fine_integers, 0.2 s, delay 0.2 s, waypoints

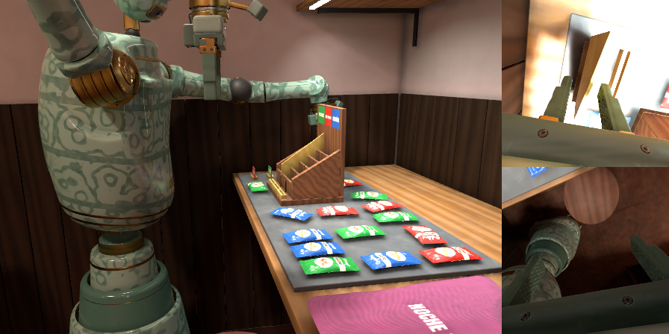R 305 -345 1155, 0 0 -100, 0 -100 0, 110. L 658 425 928, 14 2 -99, 13 -99 0, 34. Base. Camera 359 -1066 1179, 1 98 -22, 100 -2 -2
30450,-34483,115487,31413,0,6,11000,65834,42533,92776,-31175,-2046,-2150,3397,0,0,0

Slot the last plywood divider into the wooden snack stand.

30438,-34503,115476,31413,0,11,11000,65834,42537,92807,-31177,-2048,-2157,0,2,3,-3
